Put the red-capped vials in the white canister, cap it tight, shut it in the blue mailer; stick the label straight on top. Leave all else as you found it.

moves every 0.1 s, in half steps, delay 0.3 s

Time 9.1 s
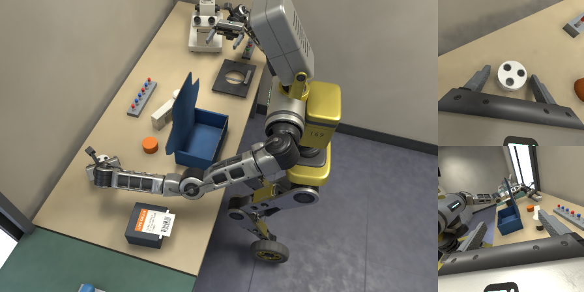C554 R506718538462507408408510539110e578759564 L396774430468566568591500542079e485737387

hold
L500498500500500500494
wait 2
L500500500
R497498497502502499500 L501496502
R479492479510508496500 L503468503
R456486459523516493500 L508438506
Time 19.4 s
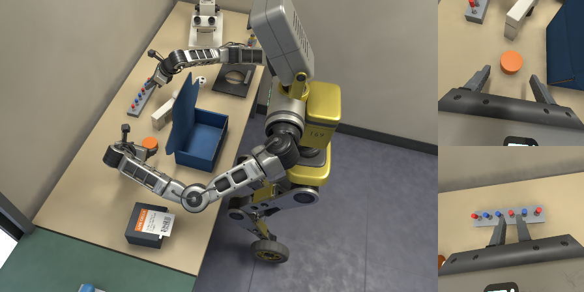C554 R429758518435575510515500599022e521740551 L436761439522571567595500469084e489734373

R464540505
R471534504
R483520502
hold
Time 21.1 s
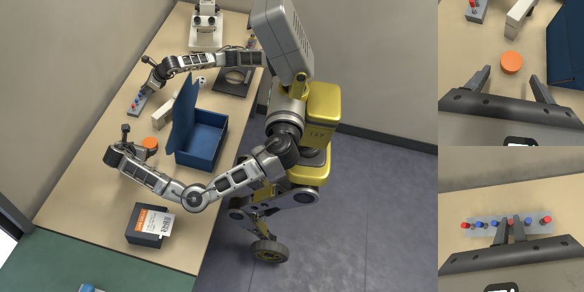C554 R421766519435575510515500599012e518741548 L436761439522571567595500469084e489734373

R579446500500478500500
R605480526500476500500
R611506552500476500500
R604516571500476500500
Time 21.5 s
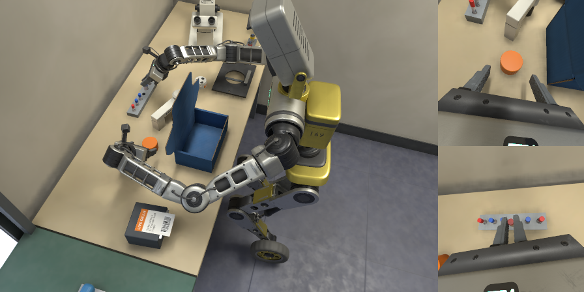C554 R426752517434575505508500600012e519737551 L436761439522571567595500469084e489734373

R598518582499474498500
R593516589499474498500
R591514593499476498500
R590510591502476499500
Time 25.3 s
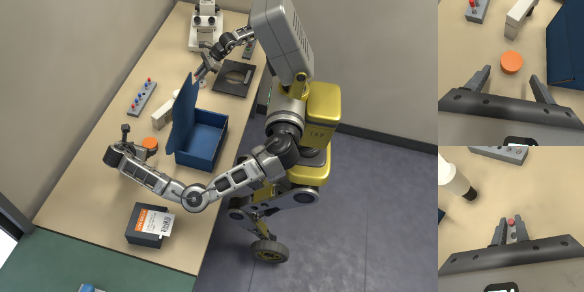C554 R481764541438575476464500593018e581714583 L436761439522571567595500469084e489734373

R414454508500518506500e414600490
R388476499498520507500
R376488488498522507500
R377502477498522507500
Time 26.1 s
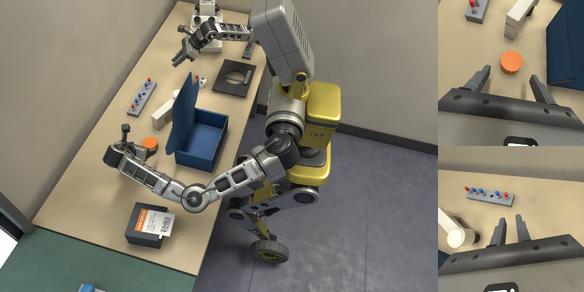C554 R452748542430570489486501599021e552735576 L436761439522571567595500469084e489734373

R478528493
R496512498501502502500
R501502502
hold
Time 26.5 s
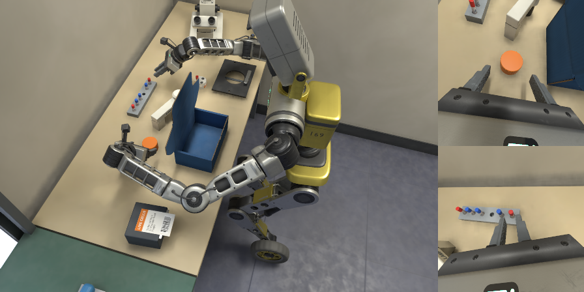C554 R434758535426567499500501600021e537744564 L436761439522571567595500469084e489734373

hold
hold
hold
R482516500
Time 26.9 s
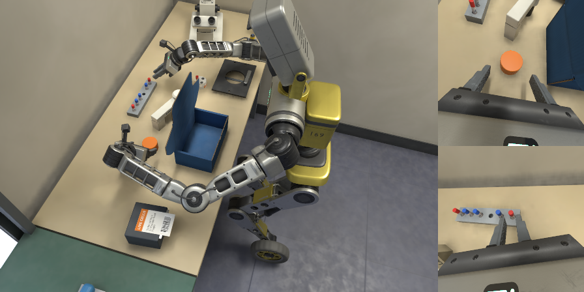C554 R434759535426567500500500600021e537744564 L436761439522571567595500469084e489734373

R465532499
R462536499
R467530499
R482518500
R493506501
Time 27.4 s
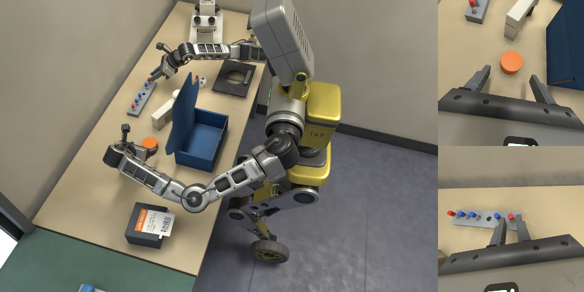C554 R428764535426567500500500600021e534745561 L436761439522571567595500469084e489734373

hold
hold
R502500499500500500489
hold
R500500500
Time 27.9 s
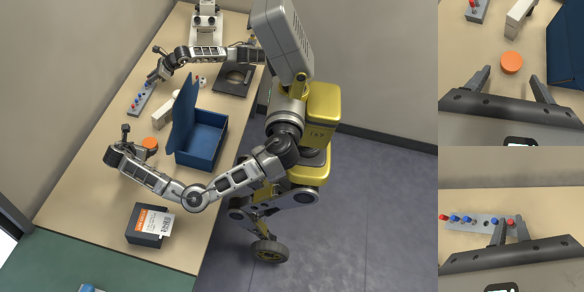C554 R426766535426567500500500600021e533746559 L436761439522571567595500469084e489734373

R500500500500500500497
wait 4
R500474500
R507448502502496499500
R540438503507484499500
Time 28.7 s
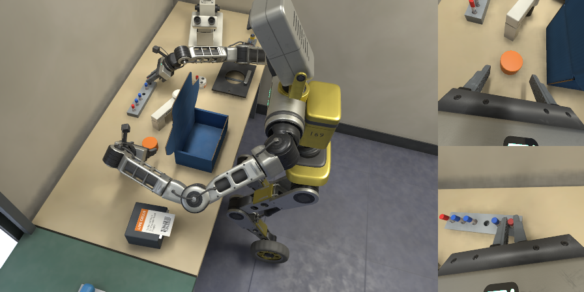C554 R426766535426567500500500600012e533746559 L436761439522571567595500469084e489734373

R575446507516470497500
R604454510519460494500
R618462511516454491500
R627472512515454490500
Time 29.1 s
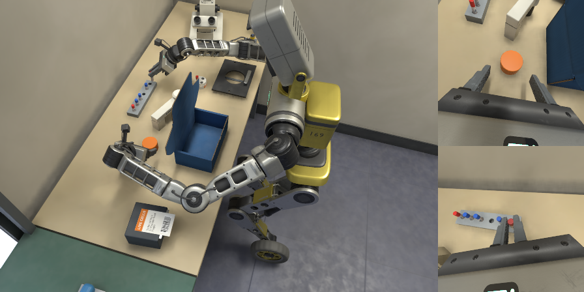C554 R434754536427568495488494599012e537740566 L436761439522571567595500469084e489734373

R631482513512456490500
R631494513506458489500
R631502513501460489500
R624510509492464491500
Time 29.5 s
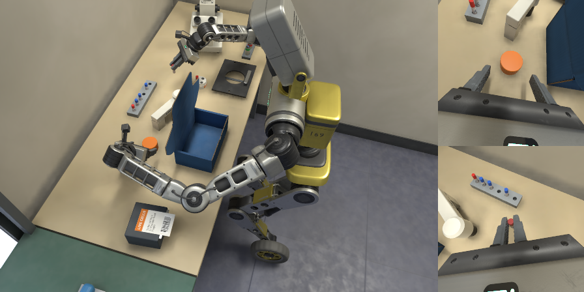C554 R461748538435574481456485589012e558730579 L436761439522571567595500469084e489734373

R616516502485468495500e616352497
R597520498476476500500e595372481
R574522499470488505500
R543518500477496507500
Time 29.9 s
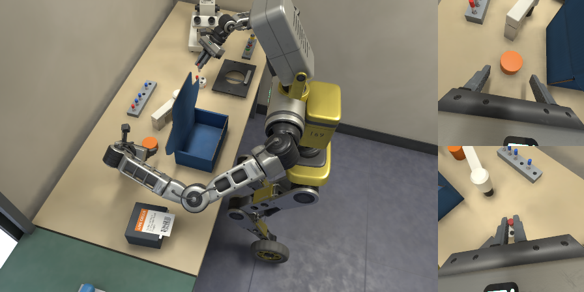C554 R488750539448576461433492574012e586705583 L436761439522571567595500469084e489734373

R517508501
hold
R500500500
hold
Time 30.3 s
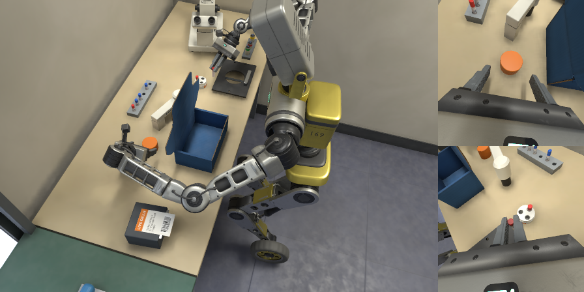C554 R499753539447567447429500571012e595694579 L436761439522571567595500469084e489734373

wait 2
R475500493
R451500487
R442502485
R444504485
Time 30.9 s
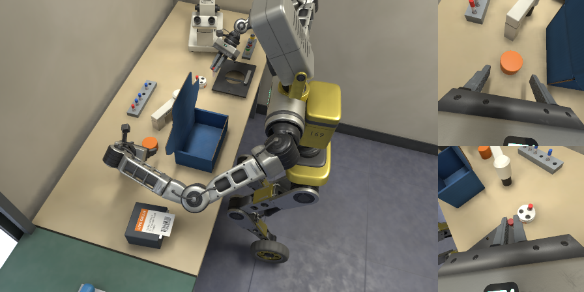C554 R498753539448567448429500571012e594696580 L436761439522571567595500469084e489734373

R461518489
R482532494
R496530498
R500522500
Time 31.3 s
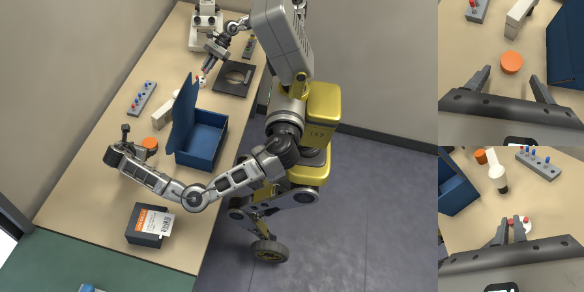C554 R486754536448567447429500570012e583708583 L436761439522571567595500469084e489734373

R500524500
R500528500
R500528500
R500526500
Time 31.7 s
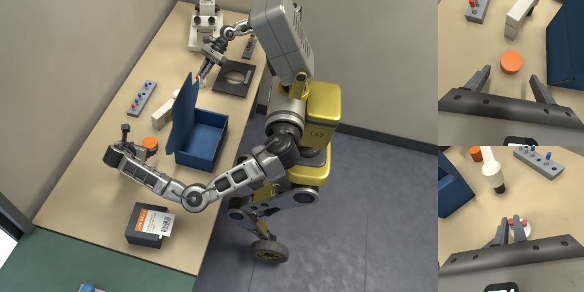C554 R485760535447567447429500571012e582711583 L436761439522571567595500469084e489734373

R500518500
R500506500
hold
hold
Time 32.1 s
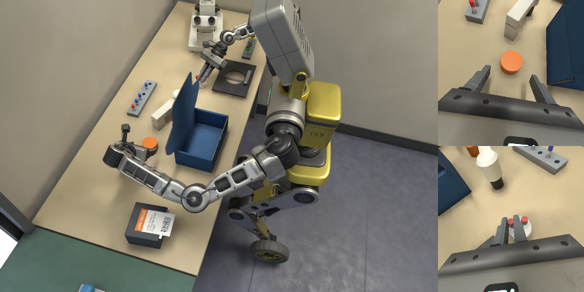C554 R485766535448567447429500570012e581713583 L436761439522571567595500469084e489734373

R500500500500500500506
hold
hold
hold
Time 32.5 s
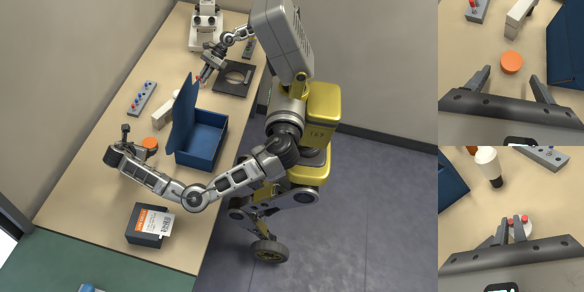C554 R485766535448567447429500571014e581713583 L436761439522571567595500469084e489734373

R505486506
R516464518
R515442511
R499426487502498499500
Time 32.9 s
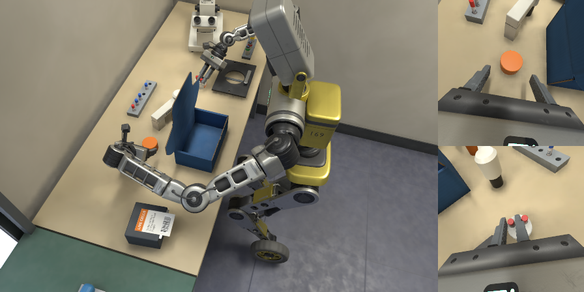C554 R485765536448567447429500571018e582712583 L436761439522571567595500469084e489734373

R470430457503494497500
R437450430503494497500
R412468417502496496503
R401480414503496497500e348588462
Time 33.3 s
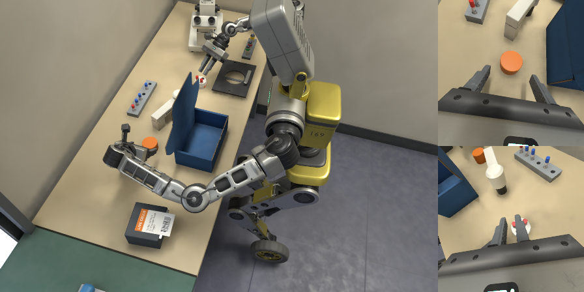C554 R485751533449568447428500569018e581711584 L436761439522571567595500469084e489734373

R397488418503494497500
R392494427503494497500
R387502437503494497500
R382510446503494497500
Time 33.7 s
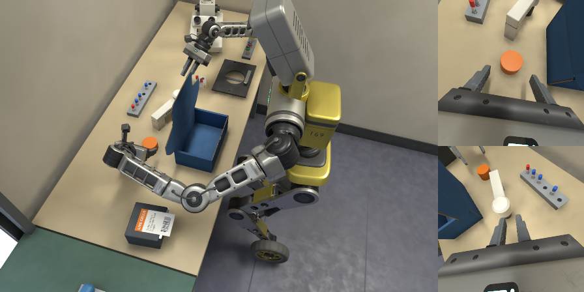C554 R464746515453570447425500566021e550731577 L436761439522571567595500469084e489734373

R380520459502494499500
R379534470503496500500
R394548476503496500500
R421558479503496500500
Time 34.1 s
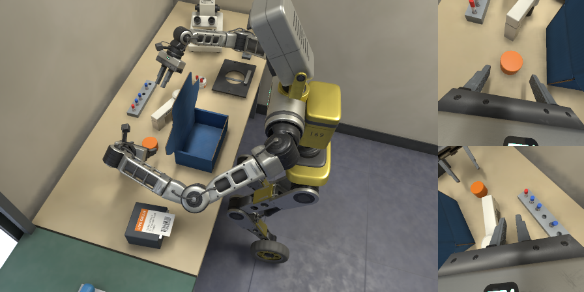C554 R438747504458573446422501563021e524732560 L436761439522571567595500469084e489734373

R450548488503498500500
R479526497
hold
hold
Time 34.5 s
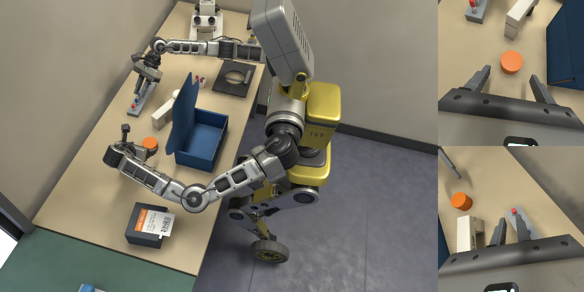C554 R420757499460574446420501560021e511730544 L436761439522571567595500469084e489734373

hold
hold
hold
hold
R490518488
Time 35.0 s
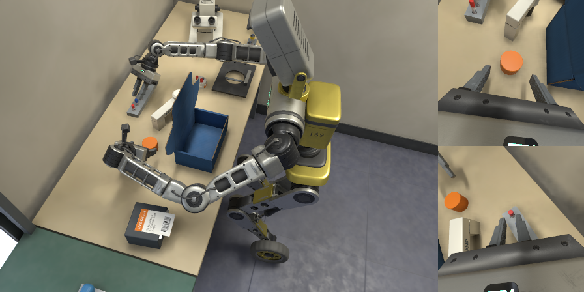C554 R420758499460574447420500560021e511730544 L436761439522571567595500469084e489734373

R481534475
R478540469
R481534475
R490520485
hold
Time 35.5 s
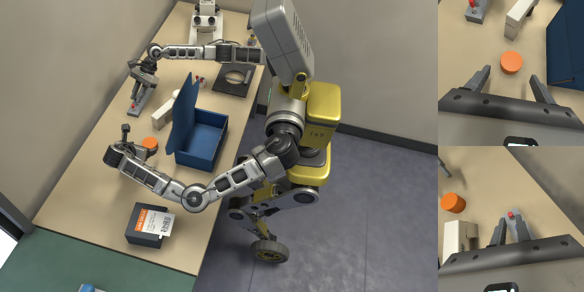C554 R418762497460574446420500560021e510731541 L436761439522571567595500469084e489734373

hold
R500500500500500500489
R500500500
hold
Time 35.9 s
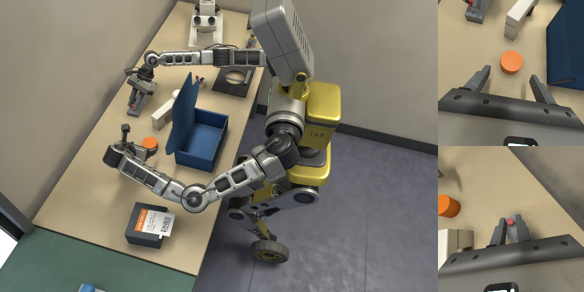C554 R415766493460574447420500560021e508731536 L436761439522571567595500469084e489734373

R500500500500500500497
hold
R500500500
hold
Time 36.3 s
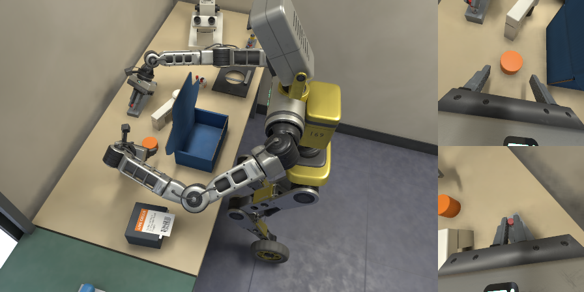C554 R415766493460574447420500560012e508731536 L436761439522571567595500469084e489734373

hold
R500474500
R502448506
R515432527505502506500
R529430552508502512500
R542426570510502515500
R553426576512502514500
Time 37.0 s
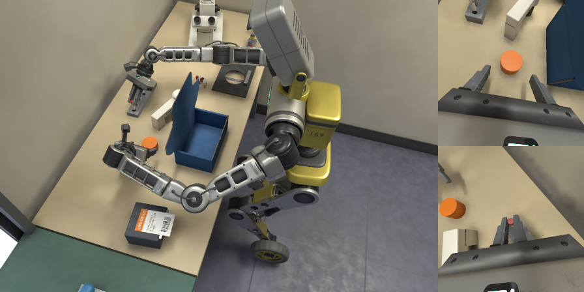C554 R415759494459574447420499560012e508729537 L436761439522571567595500469084e489734373

R565434578513502512500
R574442579514502509500
R583454577512502508500
R590466573510500505500
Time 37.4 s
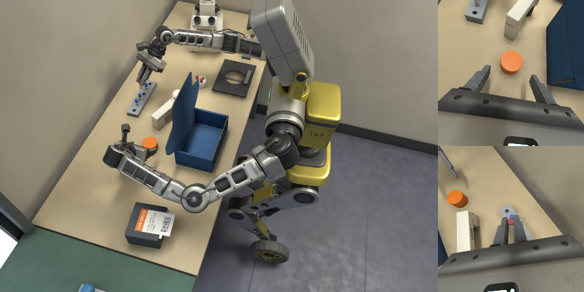C554 R428741512449574456423483561012e520725558 L436761439522571567595500469084e489734373

R599482568508500501500
R603496564506502498500
R608512554502504496500
R610524545498504491500
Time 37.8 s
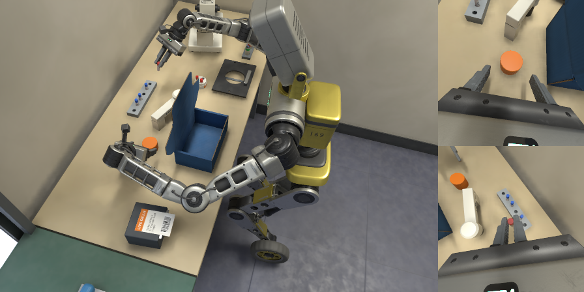C554 R448734527445575463425475561012e538723573 L436761439522571567595500469084e489734373

R611536533494504490500
R611546520490506488500
R609554503484506488500
R601558489478506487500
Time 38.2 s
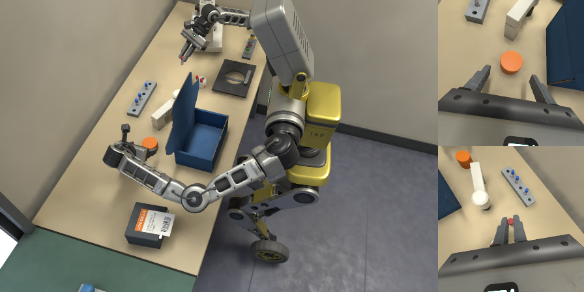C554 R469737536447577464426478563012e557721581 L436761439522571567595500469084e489734373

R584554478477506488500
R560542474479506491500
R531524484488504495500
hold
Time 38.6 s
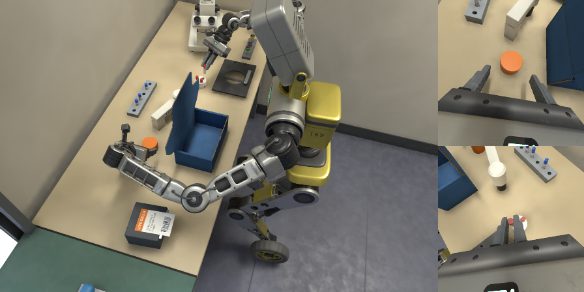C554 R493750535452576456428495569012e588704582 L436761439522571567595500469084e489734373

R502500499
hold
hold
hold
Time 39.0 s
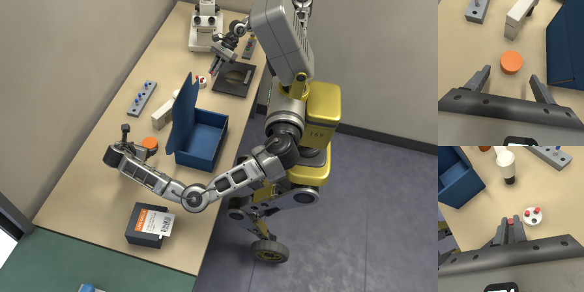C554 R498753533453574452429500571012e591700581 L436761439522571567595500469084e489734373

hold
R480500517
R459500533
R452502539
R455506537
R468518525
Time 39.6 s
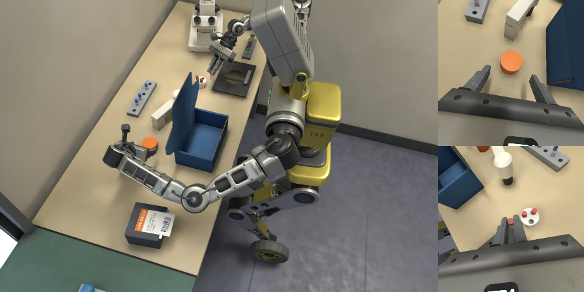C554 R493753536453574452429500571012e588704582 L436761439522571567595500469084e489734373

R485532513
R497532505
R498524501
R500524500
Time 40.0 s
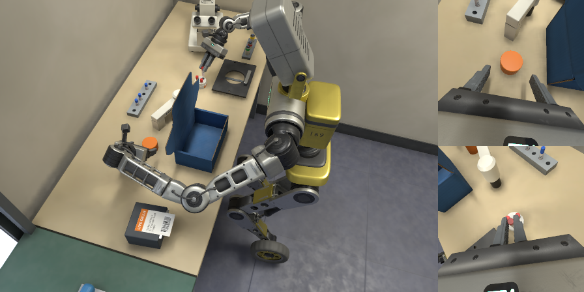C554 R487757542453574452429500570012e583710583 L436761439522571567595500469084e489734373

R500528500
R500528500
R500526500
R500516500
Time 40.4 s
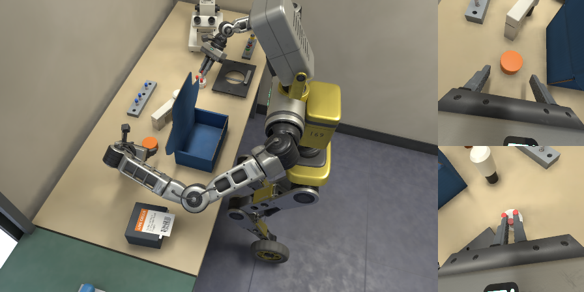C554 R486762542453574452429500571012e582710583 L436761439522571567595500469084e489734373

hold
hold
hold
L504518520
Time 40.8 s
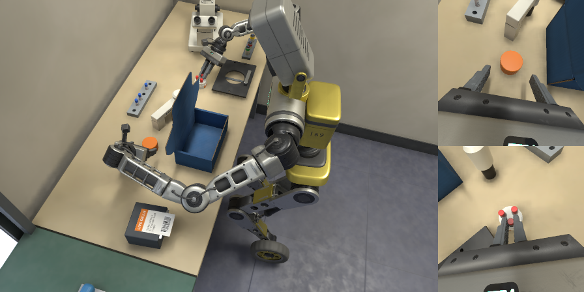C554 R486766542453574452429500571012e582712583 L436761439522571567595500469084e489734373

L510536539
L512542545
L512536538
L510534533
L508532530
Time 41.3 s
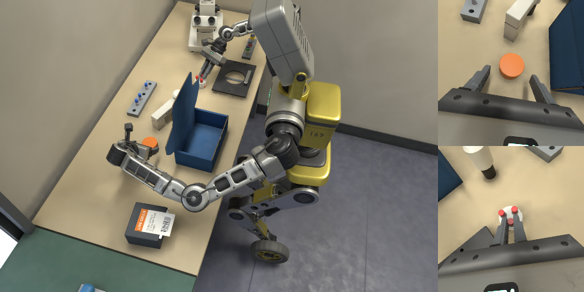C554 R486766542453574452429500571012e582712584 L437767445522571567595500469084e489737375

L506520519
L502506506
hold
L499500498501500502470
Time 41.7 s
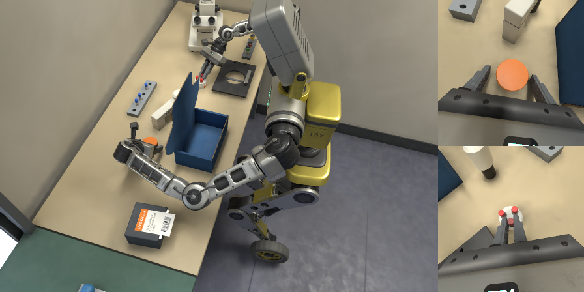C554 R486766542453574452429500571012e582712583 L439773451522571567595499469084e489740378

L500500500
L500500500500500500500
hold
hold
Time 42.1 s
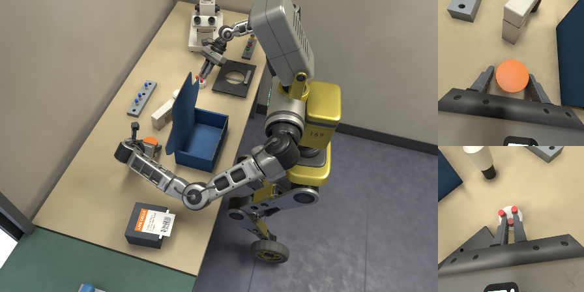C554 R486766542453574452429500571012e582712583 L439774451522570568595500469059e490741378

L500500500500500500493
hold
hold
R500500500500500500506
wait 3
R504492505 L498482501500498500500
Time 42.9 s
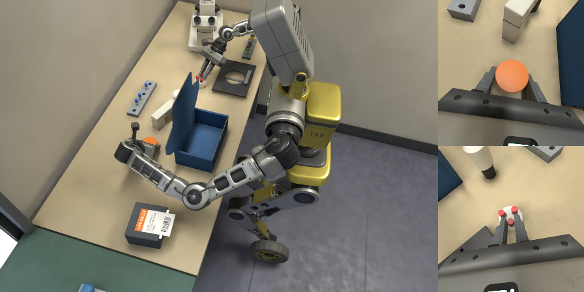C554 R486766542453574452429500571018e582712583 L439774451522570568595500469059e489741378

R511476509 L497450503500494500500
R515462514 L492414507500486500500
R517454514 L486388512500476500500
R512444505500504500500 L482374516500468500500
